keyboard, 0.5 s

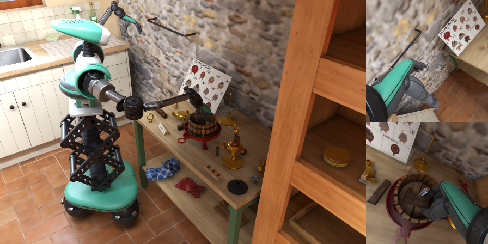R 96 989 1547, -18 98 6, 87 13 48, 10, tips 15 30 124, 15 66 125, 7 45 63, -10 43 56, -22 42 51. L -372 697 2250, 0 100 0, -95 0 -31, 96, tips 15 12 123, 21 -106 124, 4 -106 125, -13 -107 122, -28 -104 102. Base. Camera 1889, 0 55 84, 100 1 0

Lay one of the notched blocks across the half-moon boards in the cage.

R> a4 f25 s1 x10
